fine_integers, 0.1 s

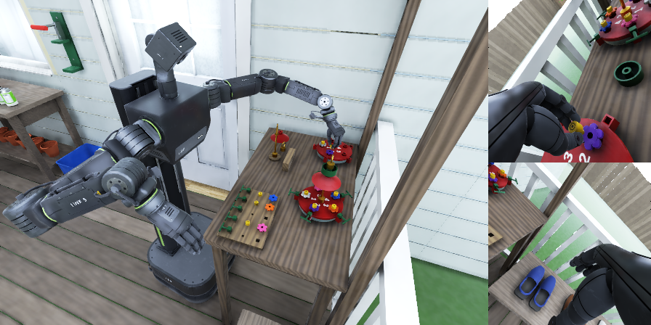R 402 -379 249, 0 0 -100, 99 17 0, 81, tips 13 -10 103, 18 89 104, 3 90 105, -11 90 102, -24 88 86. L 596 431 95, 5 -3 -100, -85 53 -6, 9, tips 12 -27 104, 20 -50 105, 6 -49 105, -8 -35 48, -18 -35 44. Base. Camera 711 -630 774, -38 68 -62, 88 48 0
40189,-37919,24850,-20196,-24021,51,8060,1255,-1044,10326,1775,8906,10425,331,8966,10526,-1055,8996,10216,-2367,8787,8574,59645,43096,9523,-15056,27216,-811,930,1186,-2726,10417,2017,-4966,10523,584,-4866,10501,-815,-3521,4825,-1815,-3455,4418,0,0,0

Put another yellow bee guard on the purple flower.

40200,-37909,24848,-20190,-24013,40,8060,1252,-1034,10329,1776,8898,10428,330,8961,10529,-1056,8989,10218,-2367,8783,8577,59581,43041,9282,-15010,27132,-1053,0,1254,-3343,10241,1876,-4650,10425,570,-4602,10386,-822,-3519,4816,-1746,-3442,4366,-12,11,1
